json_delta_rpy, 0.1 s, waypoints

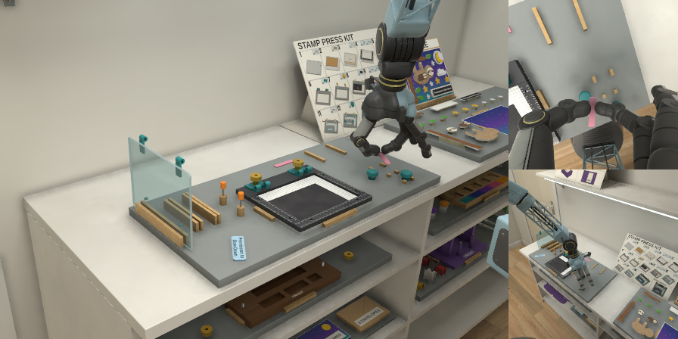R 672 53 936, 16 -10 -98, -14 -99 8, 5, tips 0 -16 158, 30 106 171, 0 12 160, -30 105 171. Base. Camera -283 802 1439, 83 -37 -43, -39 -92 3

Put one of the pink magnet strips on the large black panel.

{"arm": {"position": {"x": -7.5, "y": 66.6, "z": 0.2}, "rotation": {"roll": 0.6, "pitch": 3.3, "yaw": 35.1}, "grip": 0.00, "thumb": {"thumb_x": 0.0, "thumb_y": 1.7, "thumb_z": -1.5}, "index": {"index_x": 0.0, "index_y": -0.5, "index_z": 0.3}, "middle": {"middle_x": 0.0, "middle_y": -3.9, "middle_z": -1.8}, "ring": {"ring_x": 0.0, "ring_y": -0.3, "ring_z": 0.2}}, "base": {"forward": -0.1, "left": 0.0, "turn_left": 0.0}}
